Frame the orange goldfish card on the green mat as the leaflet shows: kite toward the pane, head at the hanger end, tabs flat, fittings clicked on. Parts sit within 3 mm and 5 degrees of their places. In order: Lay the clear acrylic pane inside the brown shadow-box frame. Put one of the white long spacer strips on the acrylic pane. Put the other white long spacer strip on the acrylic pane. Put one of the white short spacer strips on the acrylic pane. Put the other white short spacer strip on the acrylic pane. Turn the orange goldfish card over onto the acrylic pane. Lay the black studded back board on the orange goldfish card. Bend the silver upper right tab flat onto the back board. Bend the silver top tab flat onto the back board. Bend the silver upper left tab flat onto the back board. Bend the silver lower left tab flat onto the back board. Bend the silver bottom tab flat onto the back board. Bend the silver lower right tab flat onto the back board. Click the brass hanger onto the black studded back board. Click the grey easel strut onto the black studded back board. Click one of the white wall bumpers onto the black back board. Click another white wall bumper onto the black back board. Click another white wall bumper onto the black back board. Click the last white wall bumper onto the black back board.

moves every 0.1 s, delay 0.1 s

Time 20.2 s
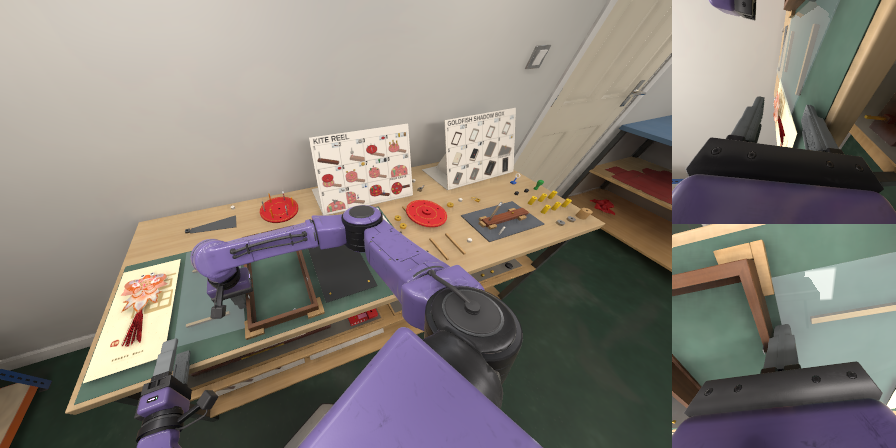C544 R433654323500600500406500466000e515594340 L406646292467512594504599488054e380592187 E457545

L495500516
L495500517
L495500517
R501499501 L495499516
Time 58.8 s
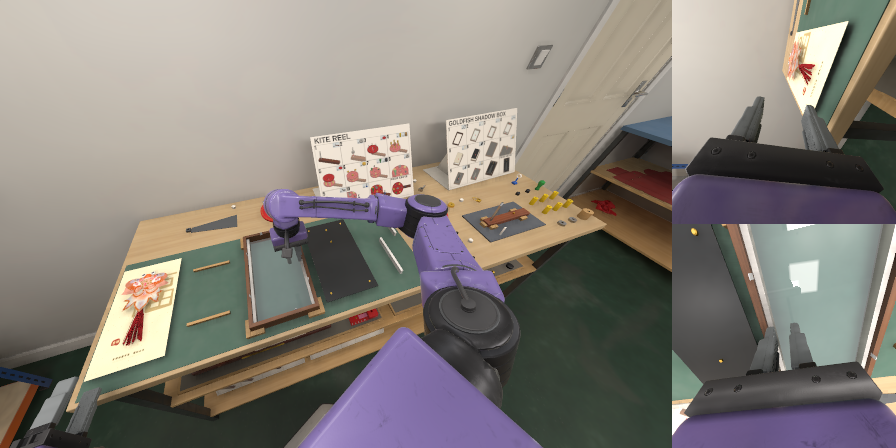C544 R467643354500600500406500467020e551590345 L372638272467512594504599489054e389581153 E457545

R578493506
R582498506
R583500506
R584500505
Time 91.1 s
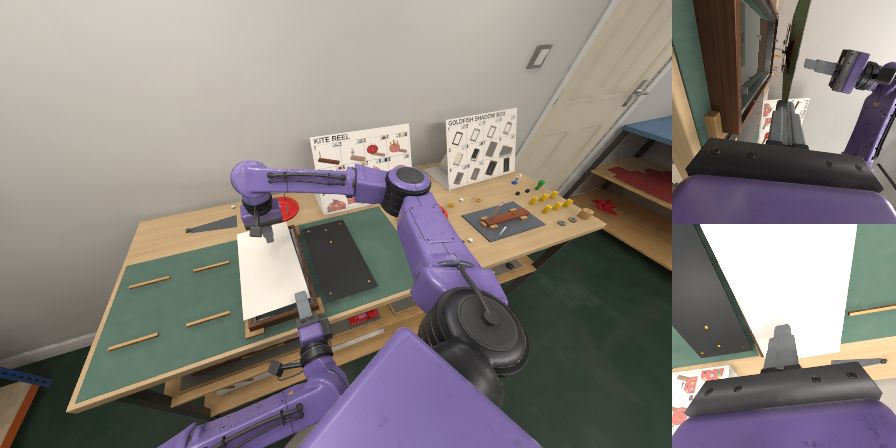C545 R451624358497600508406500467000e537574347 L478634320467504594499400504000e419626234 E457545

hold
hold
hold
hold
hold
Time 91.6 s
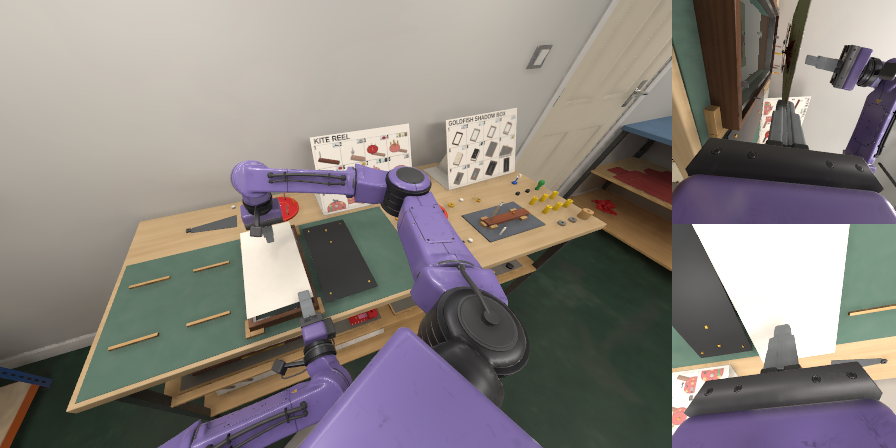C544 R451624358497600508406500467000e537574347 L479634320467504594499400504000e420626234 E457545

hold
R497503506501500500500 L500505500500501495500
R495507512 L500510501500502492500
R492510517501500500500 L499514501499503491500
R491511519501500501500 L498514501499502493500
R491510521502500501500 L498510502499500497500
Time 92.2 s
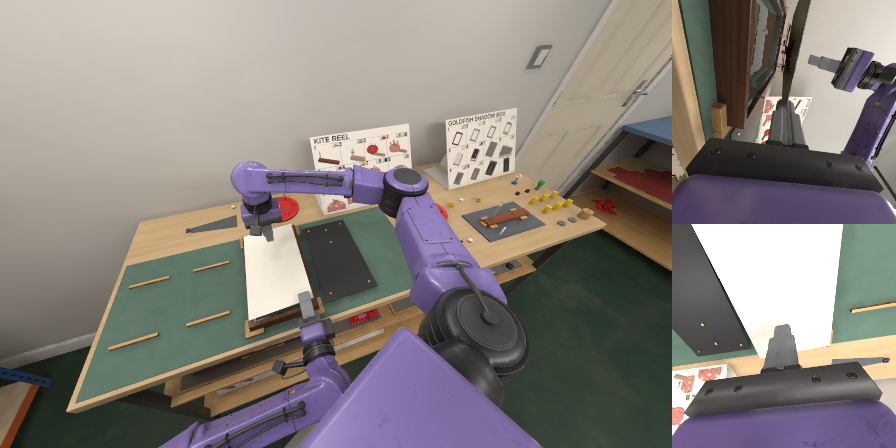C544 R450626362497600509406500467000e535574347 L479637321470507595492400505000e419626233 E457545

R492510520 L499506502
R492510520502500501500e488508499 L500505502499499502500
R492511520e489510498 L500506501498500505500e501503501
R491511520502500501500 L500508501497500506500e502501501
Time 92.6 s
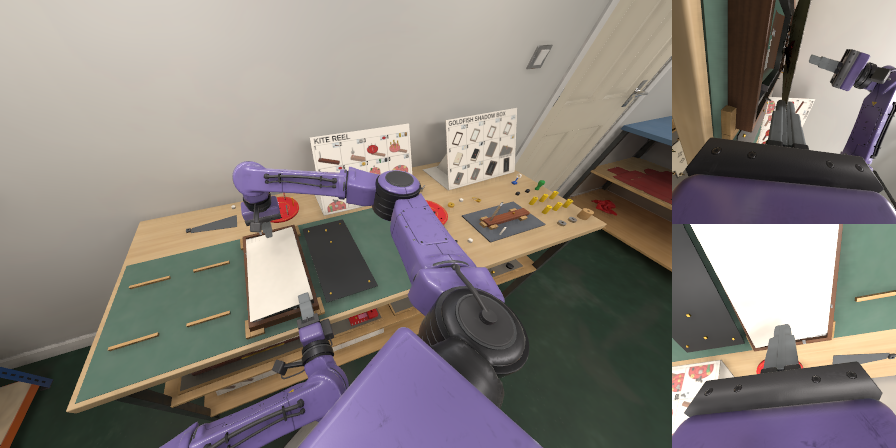C544 R447630369497599510406500467000e532576347 L478639321470509595490401506000e419626233 E457545

R491511521 L499507502498500506500
R492513518502500501500 L499508503499500504500
R493514516 L499508503501500503500
R495516512 L498506503
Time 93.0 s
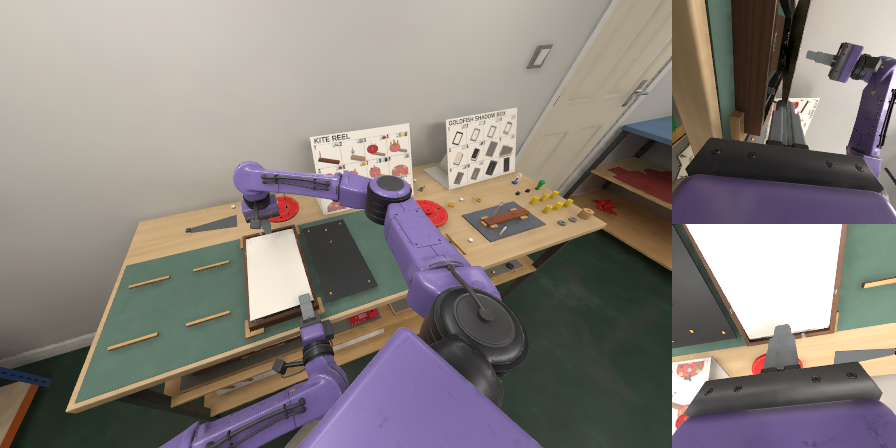C544 R444634375496599512406500467000e528578346 L478642322470509595496400508000e420626234 E457545

R496517508 L498503503
R498518504501500500500 L499501503500500500500
R499518501e497511499
R500518500
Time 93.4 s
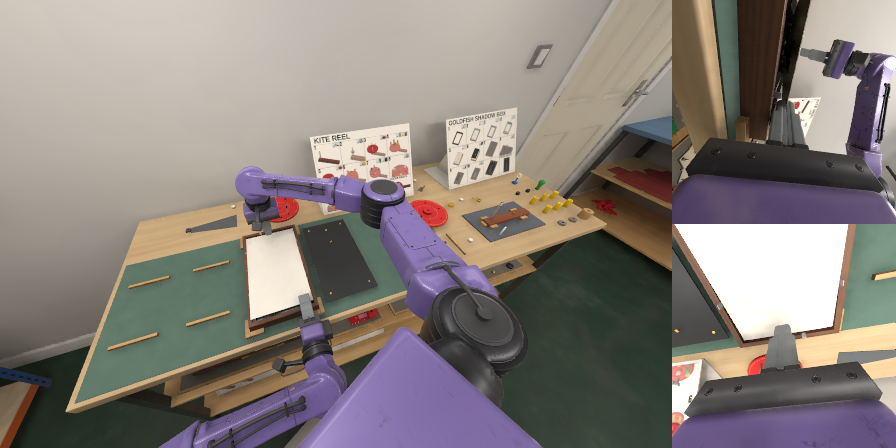C544 R443639379496599513406500467000e525581345 L478644323470508595497400507000e420626234 E457545

R500518500
R500515500
R500513500
R500509500
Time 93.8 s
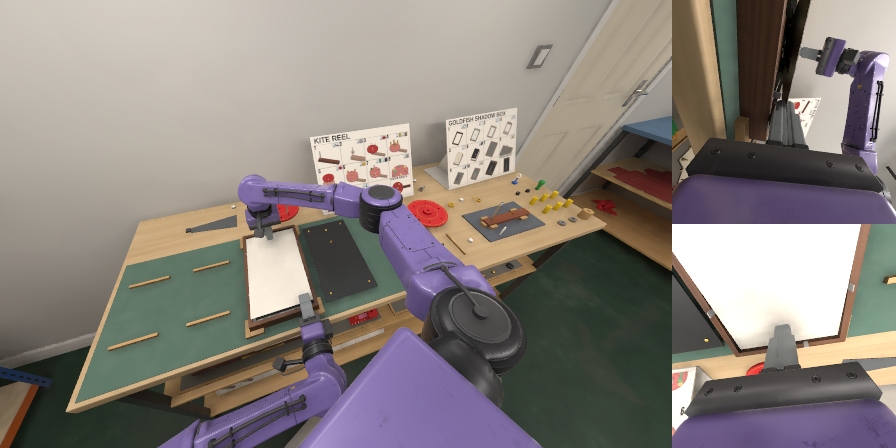C544 R443645379496599513406500467000e525584345 L478644323470508595497400508000e420626234 E457545

R500507500
hold
L500500499500500500514
L500499499500500500508
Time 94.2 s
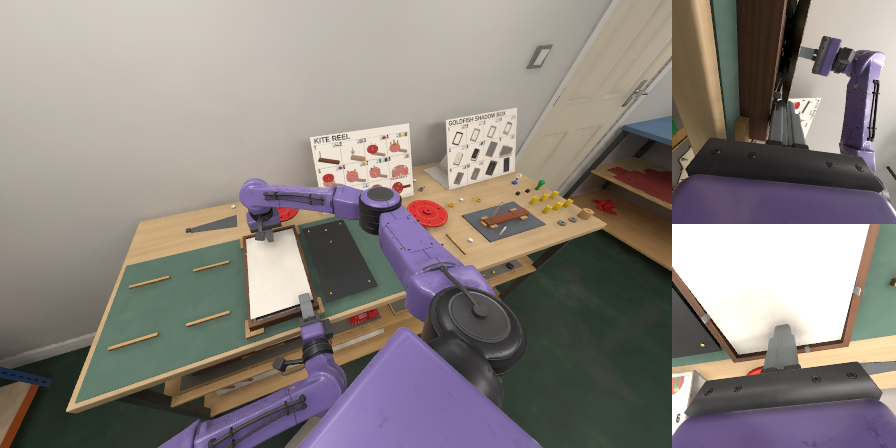C544 R443648379495599513406500467000e524585345 L478644323470508595497400508000e420626234 E457545

hold
R500502500
L500500500
L501499496
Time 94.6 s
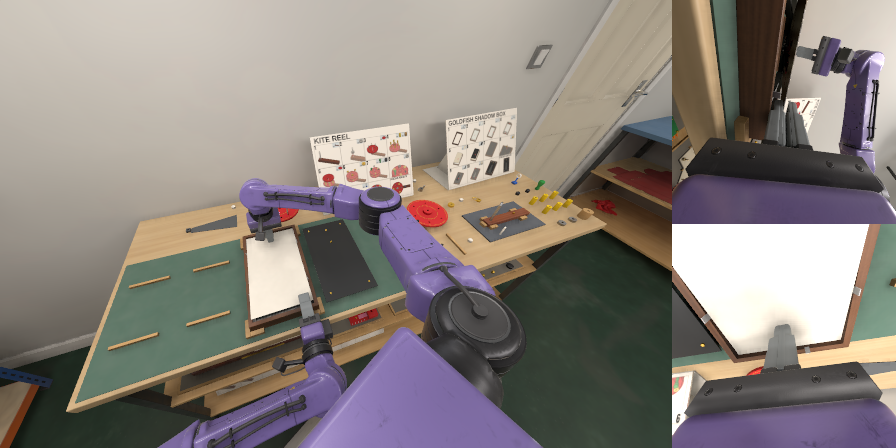C544 R443648379495599513406500467000e524585345 L478644323470508595497400508006e420626234 E457545

L503499491
L504498487
L504498485
L504498485
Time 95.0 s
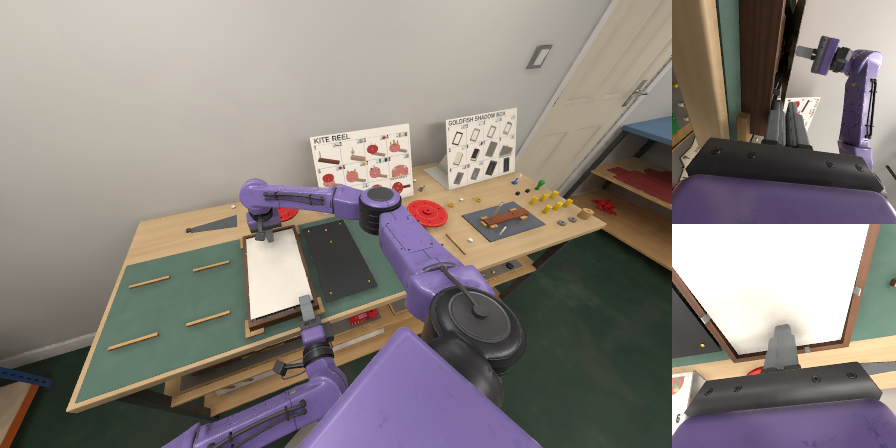C544 R443648379495599513406500467000e524585345 L478643321470508595497400508006e420626233 E457545

L504499486
L503499491
hold
hold
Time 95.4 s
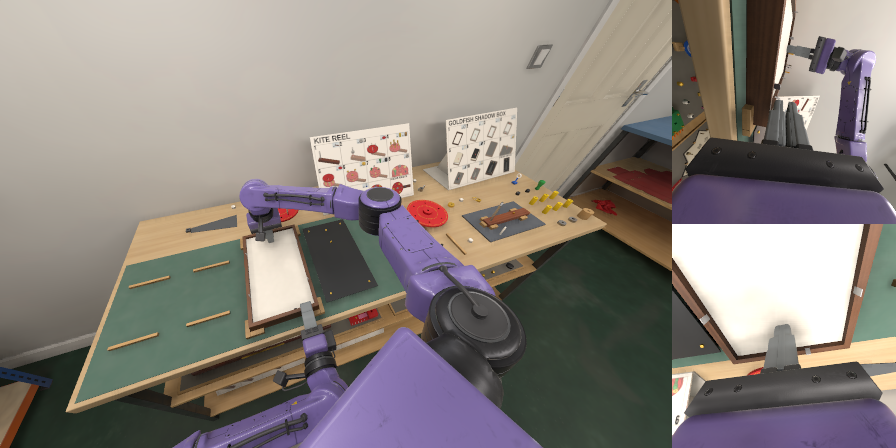C544 R443649379496599513406500467000e524585345 L480643316470508595497400508006e420627232 E457545

hold
hold
R502486500500499500500 L498496490
R506474501500495500540 L495492479
R520468503499481499540e522490506 L489489470
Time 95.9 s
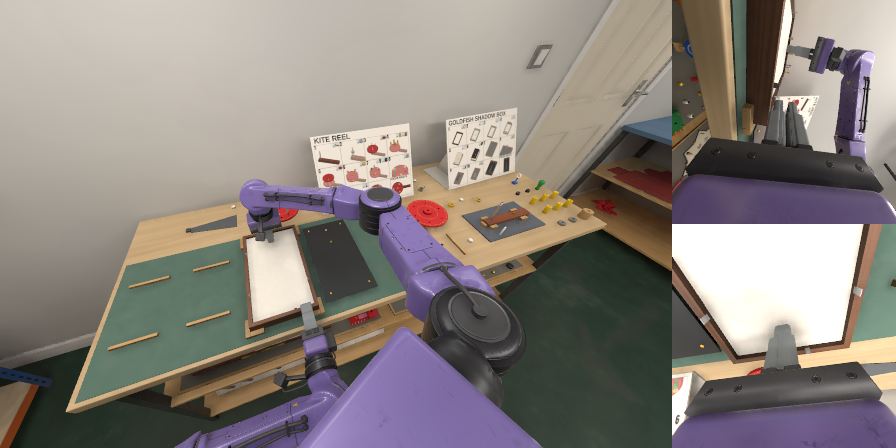C545 R443648379496599513406500466000e525585345 L480642315470508595497400508006e420627231 E457545

R536472504499465497540e538496506 L481488467500500500534
R551482506498451496540e550501505 L470489469
R558491508498444495540e552502503 L461490473e462488470
R562497508497441494512e552503499 L454491475
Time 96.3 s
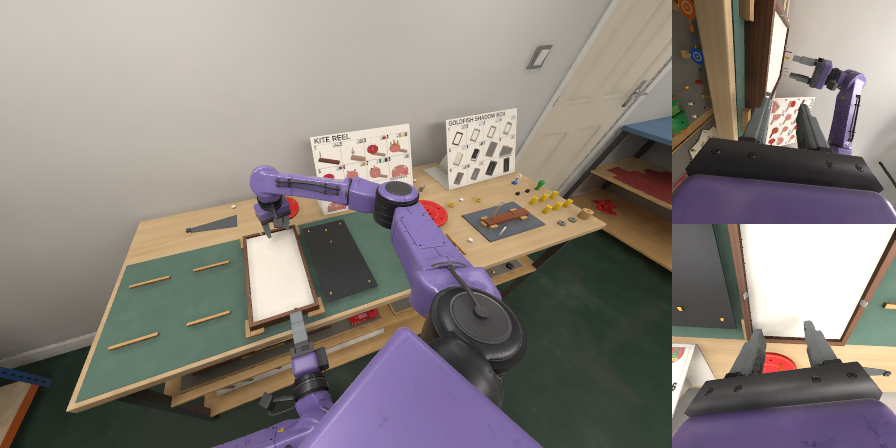C544 R453638380494599511422502438069e536582347 L474639305470508595497400508040e412627225 E457545

R562498508497441494500e547502497 L451492476
R562498508497441494500e546501494 L450492476
R561498508497442495500e541501493 L451492477
R554500507498449495500 L456492480
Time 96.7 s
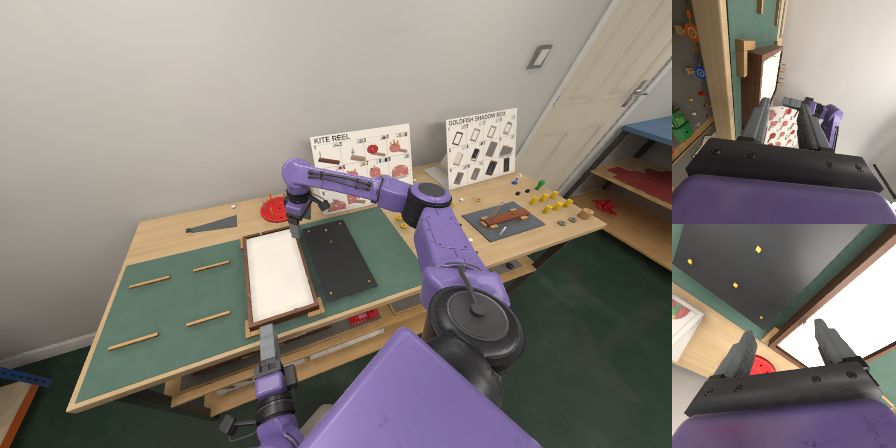C544 R471637382495600505471503404081e553583346 L461636298470509595497400508040e398620214 E457545

R543499506498460496500 L463494483
R526500503499475497500 L476496489
R513500502
L496499499
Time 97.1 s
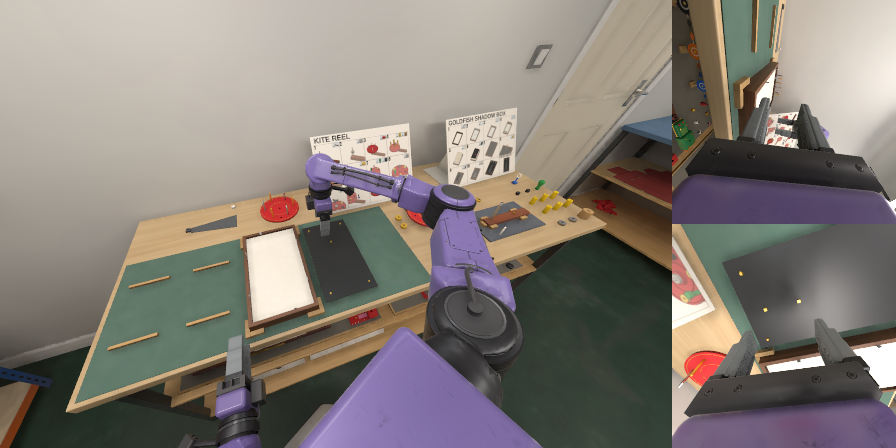C544 R489637385499600500529501404081e563583344 L446634291470508595497400508040e388611203 E457545

hold
R500500500
hold
hold
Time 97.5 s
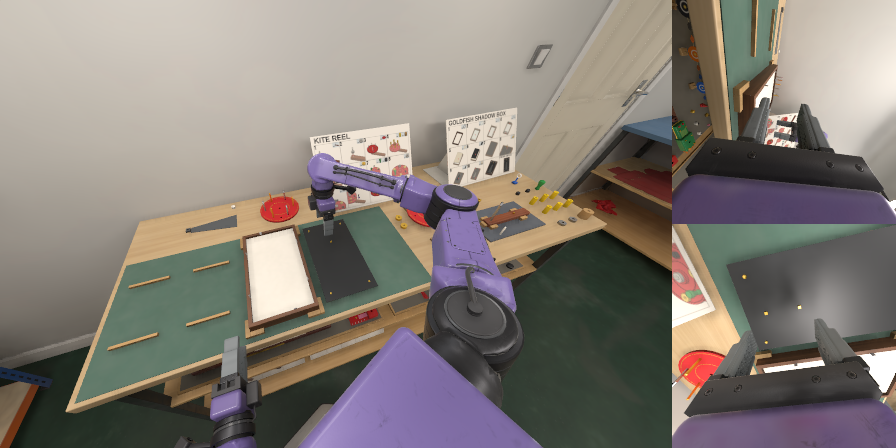C545 R490637385500600500533500405081e563582344 L445633290470508595497400508040e388610202 E457545

hold
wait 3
R503510501
R506520503
R509530504500499500500
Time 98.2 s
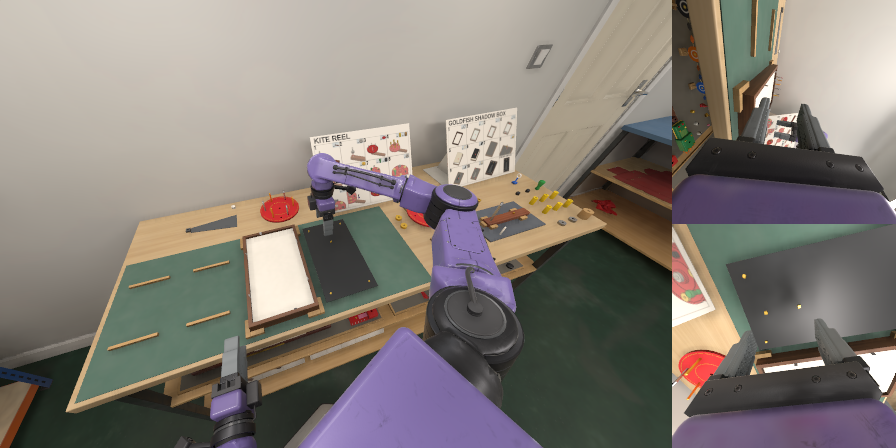C544 R490637385500600500533500405081e563583344 L445633290470508595497400508040e388610202 E457545

R510532504 L500500500
R507528502
R504522501
R501516500
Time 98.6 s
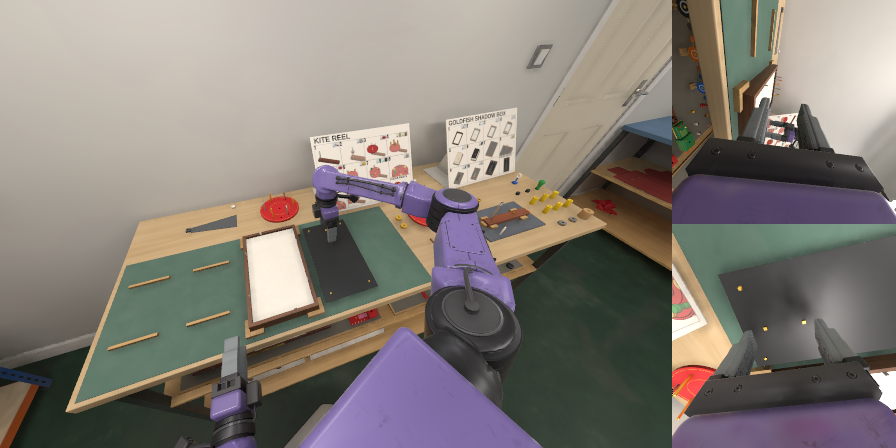C545 R493648386500600500533500406081e564585343 L445633290470508595497400508040e388610202 E457545

R500514500e499508499
R500509500
R500505500
hold
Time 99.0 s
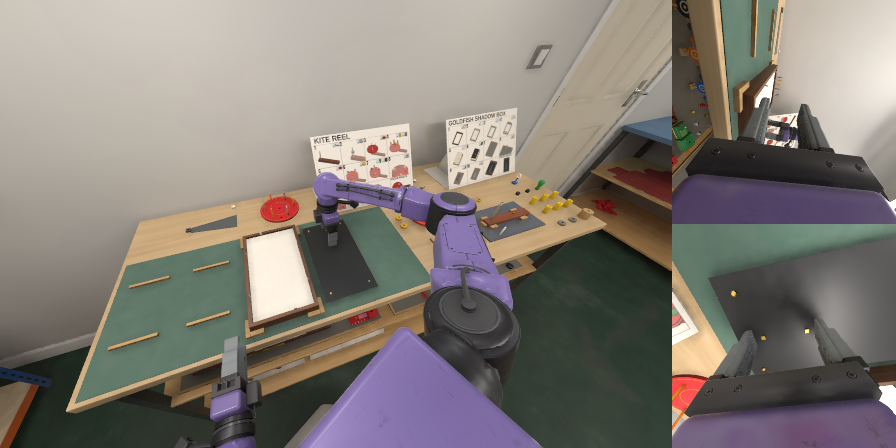C544 R493652386500600500533500406081e564587343 L445633290470508595497400508040e388610202 E457545

hold
hold
R500501500500500500469
hold
hold
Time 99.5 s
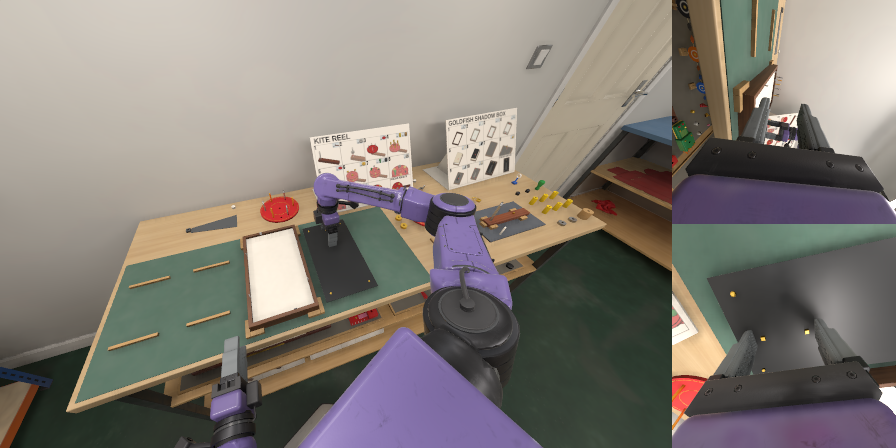C544 R493653387500600500533500406081e564587343 L445634290470508595497400508040e388610202 E457545

hold
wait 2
R501490500
R500479499
R495469498
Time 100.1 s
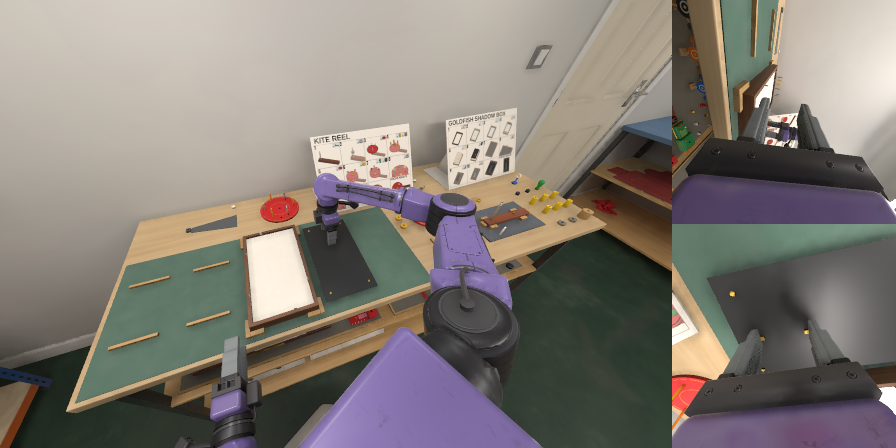C544 R493652386500600500533500406065e565587343 L445634290470508595497400508040e388610202 E457545

R486467495
R471476490
R457488486
R447498482e459506509
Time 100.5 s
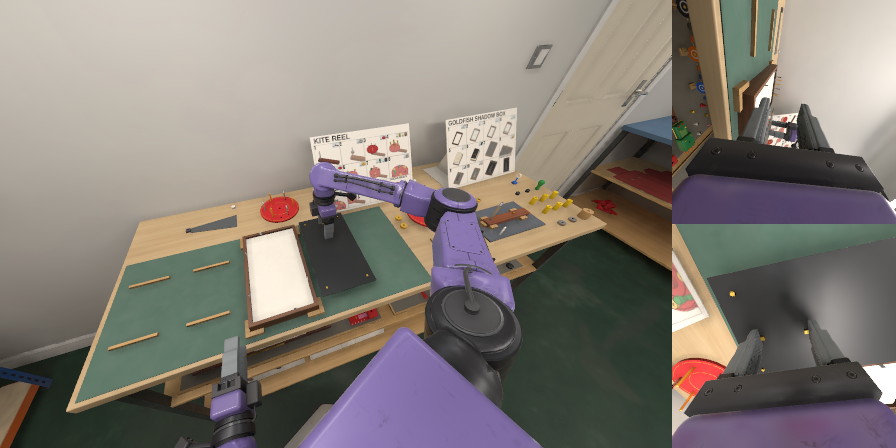C544 R489642385500600501533501406065e562584344 L445633290470508595497400508040e388610202 E457545

R444501481e456508507
R443502480
R444502480
R443502480
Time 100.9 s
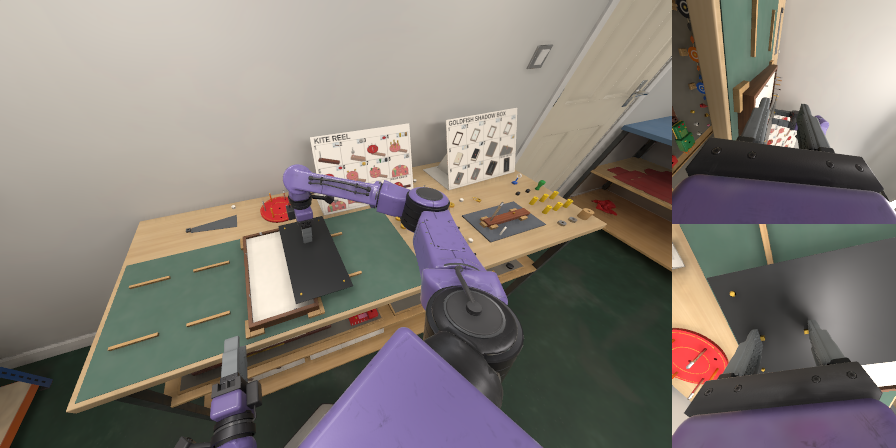C545 R471642379500600500533500406065e549586346 L445634290470508595497400508040e388610202 E457545

R444502481e452504497
R450501483
R460501486
R475500491
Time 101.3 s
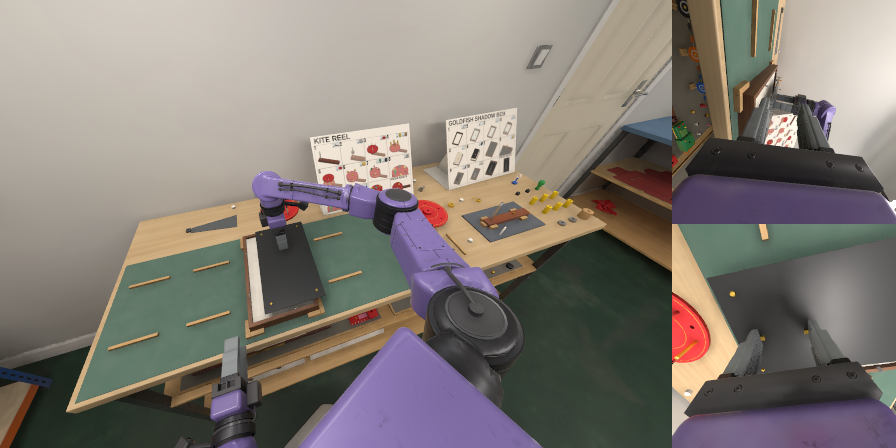C544 R454643374500600500533500406065e532587346 L445634290470508595497400508040e388610202 E457545

hold
hold
hold
R500500500499500500500
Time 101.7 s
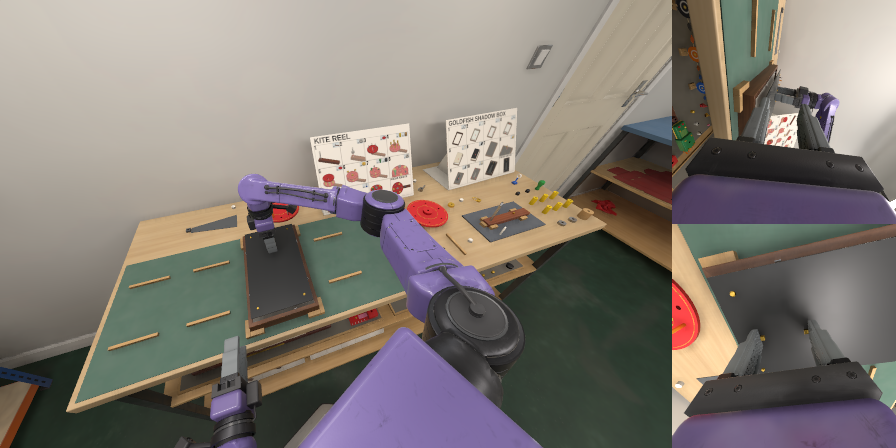C544 R446643371500600501533501406065e526587345 L445634290470508595497400508040e388610202 E457545

hold
hold
hold
hold
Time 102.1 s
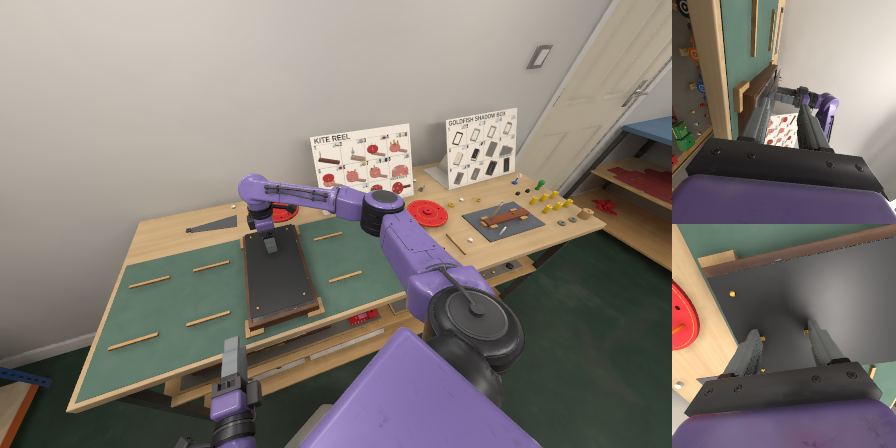C544 R446643371500600500533500406065e526587345 L445634290470508595497400508040e388610202 E457545

hold
R500499499
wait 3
R500503499498500499500
R500507498497500499500
R500511498496500499500
R500511498496500499500
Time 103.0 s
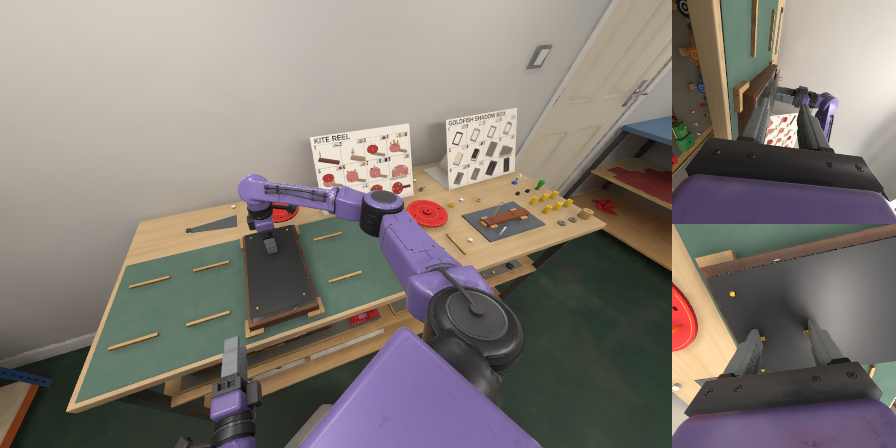C544 R446644370500600499533499406065e525587345 L445634290470508595497400508040e388610202 E457545

R500508501
R499504502
R499502503500500500500
R499502501502500501500
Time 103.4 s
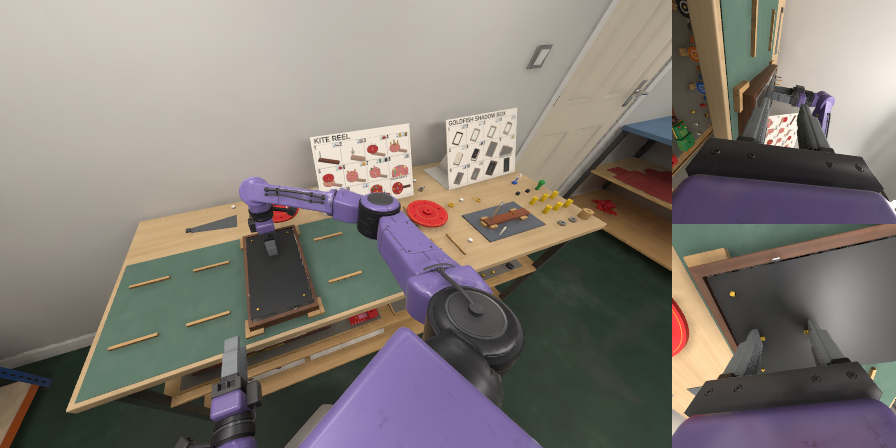C544 R446647370501600495533495406065e524588344 L445634290470508595497400508040e388610202 E457545

R500502501503501501500
R500503501504500501500
R500503501503500501500
R500503501503500501500
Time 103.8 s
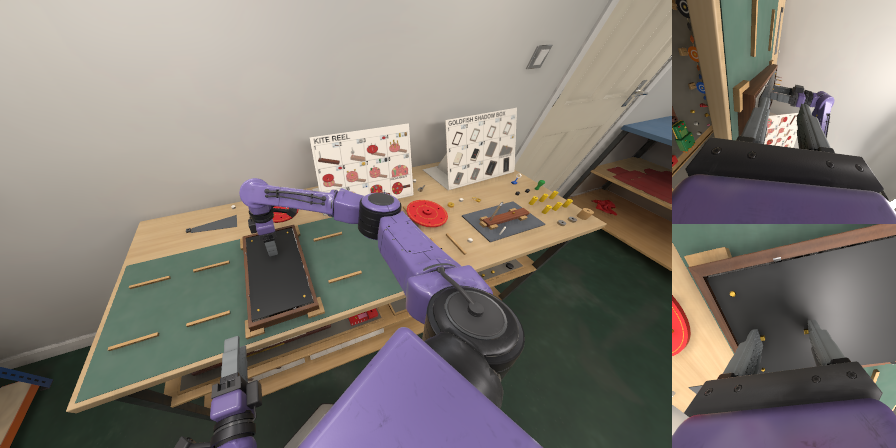C544 R445648371500600498533498406065e525588345 L445633290470508595497400508040e388610202 E457545

hold
hold
hold
hold
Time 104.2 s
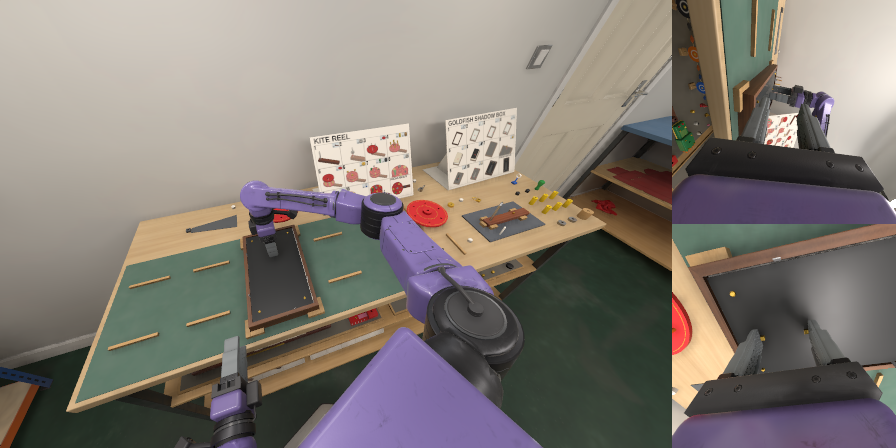C544 R446648371499600501533501406065e526589345 L445633290470508595497400508040e388610202 E457545

hold
hold
hold
hold
hold
R500500500
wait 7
R500500500500500500514
R500500500500500500511
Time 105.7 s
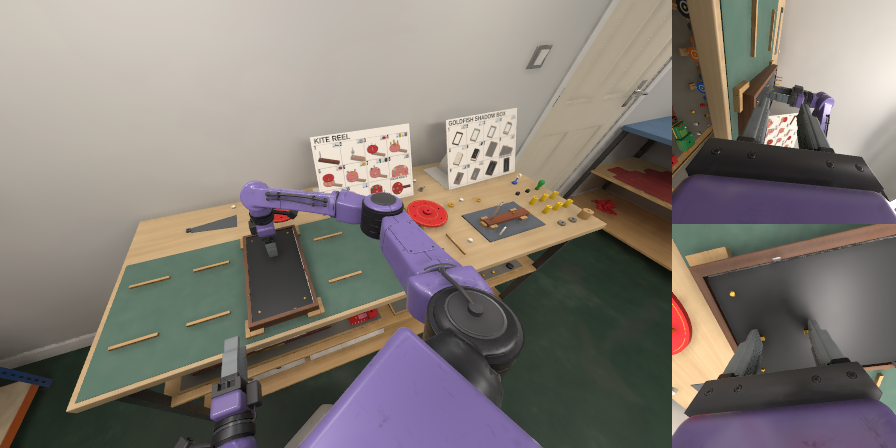C544 R446649371499600501533501406067e526589345 L445634290470508595497400508040e388610202 E457545

hold
hold
R500498500
R500494500
R500488500
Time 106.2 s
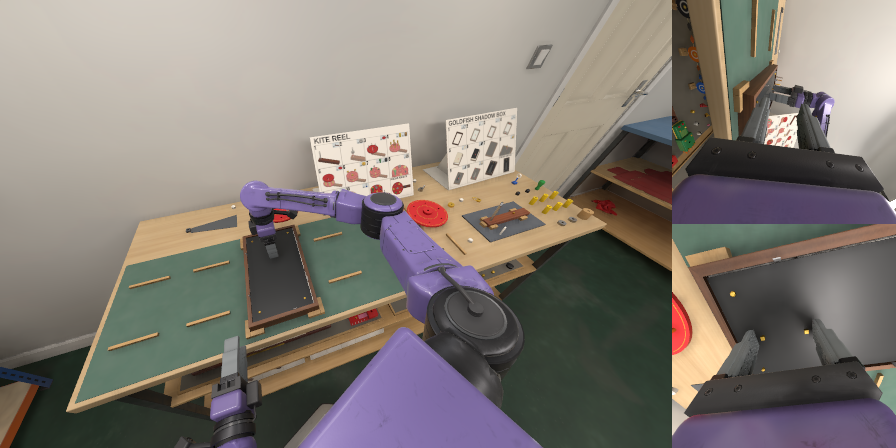C544 R446648371499600501533501406076e526588345 L445634290470508595497400508040e388610202 E457545

R500484500
R502482501500500500460
R510487503499500500460
R522494506499500500460
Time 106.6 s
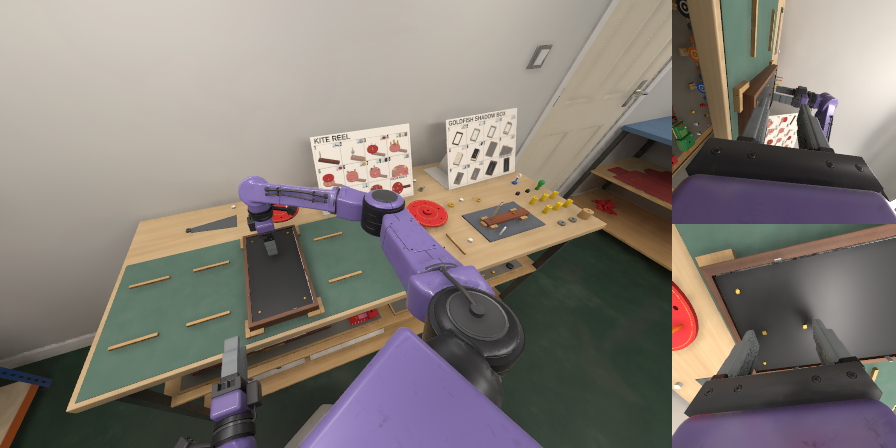C544 R446644371499600501533501406071e526586345 L445634290470508595497400508040e388610202 E457545

R539499511499501500460e535501505
R550501514e546502504
R556502515e549503502
R551504513500500499500
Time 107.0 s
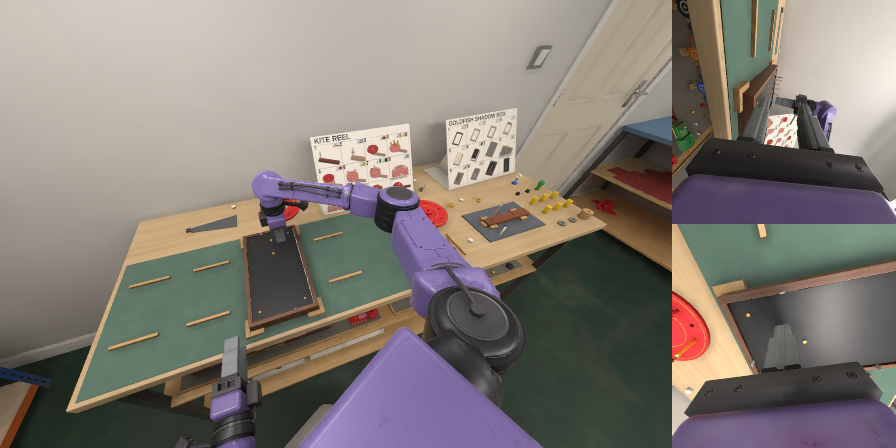C544 R454642373499600500533501406000e537586347 L445634290470508595497400508040e388610202 E457545

R537509509
R520513504
R499512498
R484507494
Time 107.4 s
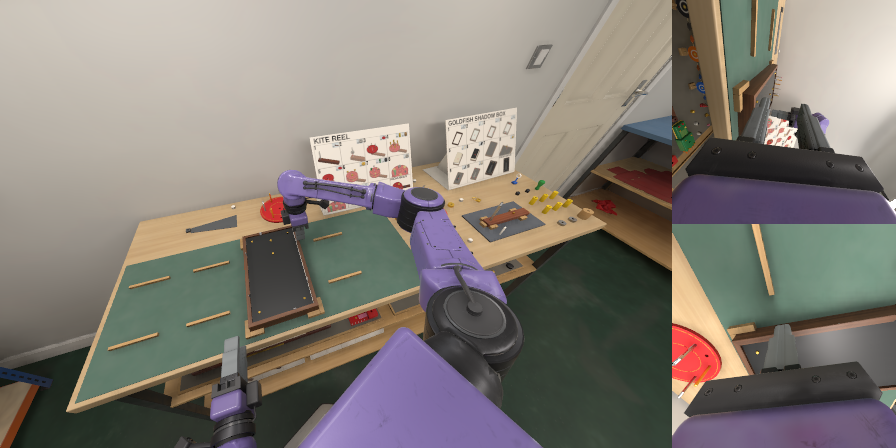C544 R470645377500600500533500405000e548586346 L445634290470508595497400508040e388610202 E457545

R474503491
R473501490
R481504493
R490507496
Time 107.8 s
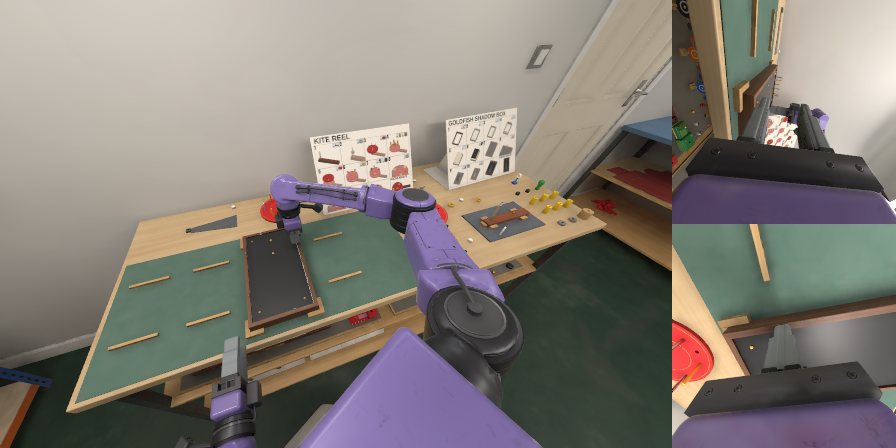C544 R464647375500600500533500406000e543587347 L445634290470508595497400508040e388610202 E457545

R497506499
R500502500
R500492500
R498485501e500498500
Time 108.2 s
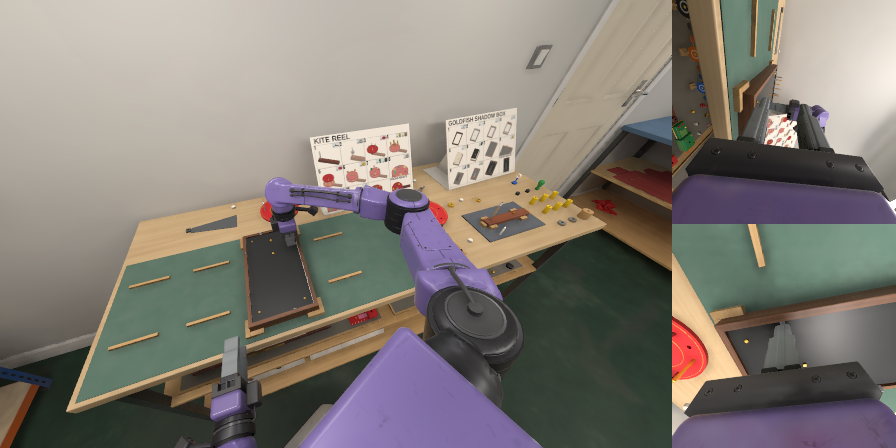C544 R461648374500600500533500406000e540587347 L445634290470508595497400508040e388610202 E457545

R487484506502500501500
R475490512505500502500
R457495521509500503500
R444497528512500504500e448502492
